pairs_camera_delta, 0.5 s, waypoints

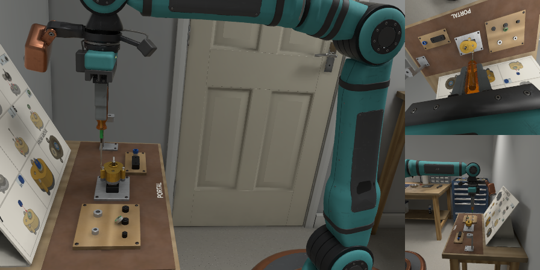R -195 -46 762, -10 92 37, 12 38 -92, 19. Camera 433, 11 -92 -36

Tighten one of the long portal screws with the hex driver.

position x=+2 y=+1 z=-3 rotation rx=+7.0 ry=-66.3 rz=-26.6 grip=-19
